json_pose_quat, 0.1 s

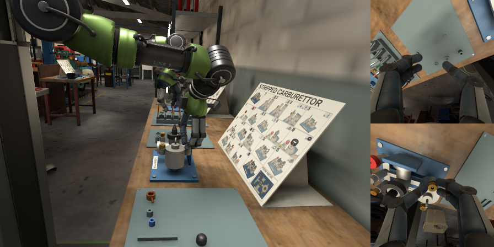R 449 -55 100, -10 -1 -100, 43 -90 -4, 16, tips 0 -18 146, 12 15 146, -12 15 147. L 397 238 145, 15 18 -97, -62 -75 -24, 40, tips 0 29 146, 12 -28 146, -12 -28 146. Base. Camera 388 -641 331, 8 96 -28, 100 -7 6
{"right": {"position": [0.449, -0.055, 0.100], "rotation": [0.008, -0.973, -0.224, 0.048], "gripper": 0.016, "thumb": [0.000, -0.018, 0.146], "index": [0.012, 0.015, 0.146], "middle": [-0.012, 0.015, 0.147]}, "left": {"position": [0.397, 0.238, 0.145], "rotation": [0.112, -0.935, 0.334, -0.039], "gripper": 0.040, "thumb": [0.000, 0.029, 0.146], "index": [0.012, -0.028, 0.146], "middle": [-0.012, -0.028, 0.146]}, "base": [0.000, 0.000, 0.000]}

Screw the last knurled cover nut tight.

{"right": {"position": [0.448, -0.055, 0.101], "rotation": [0.023, -0.896, -0.442, 0.047], "gripper": 0.010, "thumb": [0.000, -0.013, 0.146], "index": [0.012, 0.012, 0.147], "middle": [-0.012, 0.011, 0.147]}, "left": {"rotation": [0.112, -0.935, 0.334, -0.040], "thumb": [0.000, 0.030, 0.146], "index": [0.012, -0.027, 0.146]}}
